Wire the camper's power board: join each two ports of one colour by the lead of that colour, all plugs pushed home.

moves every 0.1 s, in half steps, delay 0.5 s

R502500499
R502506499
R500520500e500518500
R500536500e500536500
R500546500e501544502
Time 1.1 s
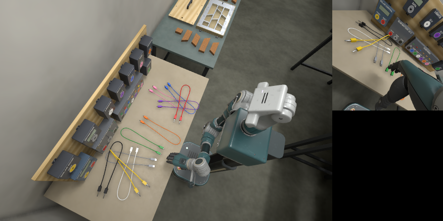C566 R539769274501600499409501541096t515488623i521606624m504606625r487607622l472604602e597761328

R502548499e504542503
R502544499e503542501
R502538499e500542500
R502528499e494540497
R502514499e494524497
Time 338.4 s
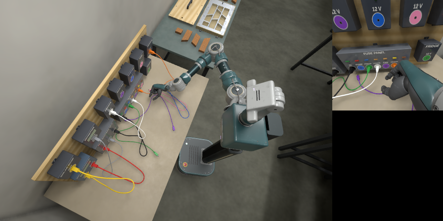C566 R499765387459578453424500566010t515529624i515564628m506544574r490540566l479539559e600704443

R571556435500452498500i498505499e489520496
R562554443500456498500i498505499e481520496
R548544452500464500500i498504499e475512497
R534532465500474502500i498504499
R524522475500482500500i498504499
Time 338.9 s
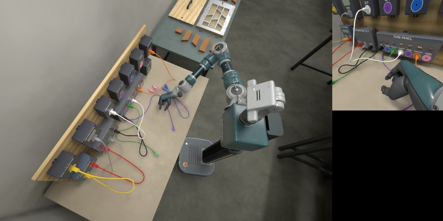C566 R518774371484578439403499524010t515529624i515564628m506544574r490540566l479539559e607704443

R515512485500490500500i498505499
Ri498505499
Ri498505499
Ri498505499
Ri498505499
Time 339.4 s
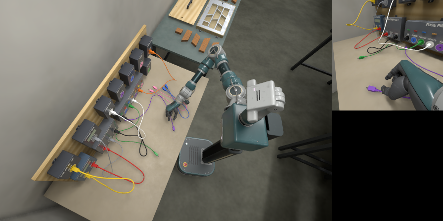C566 R535788356510578438401500484010t515529624i515564628m506544574r490540566l479539559e601709442

Ri498505499
Ri498504499
R503502493i498504499
Ri498504499
Ri498505499
Ri498505499
Ri498505499
Ri498505499
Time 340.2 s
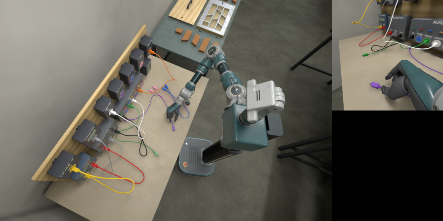C566 R537789354513578438402500480010t515529624i515564628m506544574r490540566l479539559e599708442

Ri498505499
Ri498504499
Ri498504499
Ri498504499
Ri498505499
R503502493i498505499
R506506487i498505499
R510512476i498505499
R514524465i498505499
R515532460i498504499
R512534469i498504499e514554487
R508530478i498504499
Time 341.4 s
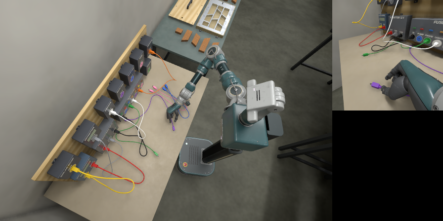C566 R537790354513578438402500480010t515529624i515564628m506544574r490540566l479539559e599709442

R506522487i498505499
R503512493i498505499
Ri498505499
R502502498502500500500i498505499
Ri498505497
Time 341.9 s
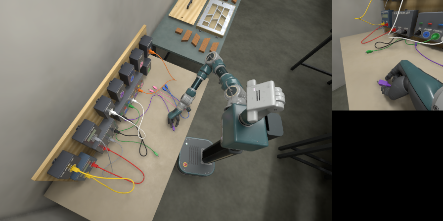C566 R540796346513577438402500480010t515529624i515564628m506544574r490540566l479539559e601721439

Ri498507497
R504504497i498508496
Ri498508497
Rt499505499i499498499
R502498498t501521493i503476494m500500498r500500498l500500498e510504500
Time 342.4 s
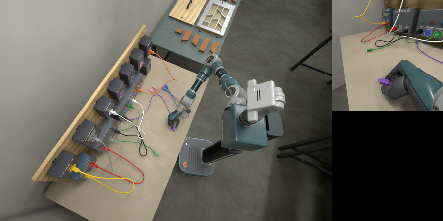C566 R540799344512578438402499480010t515529624i515564628m506544574r490540566l479539559e601725438

Rt504538482i507459484m500500497r500500497l500500497e510504500
Rt506541474i509456474m500500497r500500497
Rt504533481i506466482m500500497r500500497l501501497
R502498498t503525487i504473487m500500497r500500497
Rt502518492i503478491m500500497r500500497l501501498
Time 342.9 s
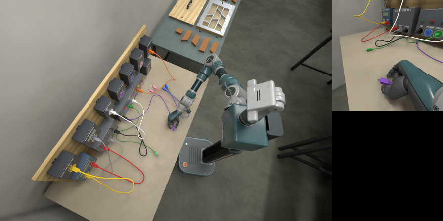C566 R541800344513578439402500480011t516531624i514570624m506544574r490540566l479539559e601725438

Rt501510496i501485495m500500497r500500497l500500498
Rt501502500i500493499m500500497l500500498
R502498498t500498501i500498500m500500497r500501497l500500498
R502498500t501497501i500501501m500500497l500501498
Rt500498500i499503500m500501499r499501499l500501499
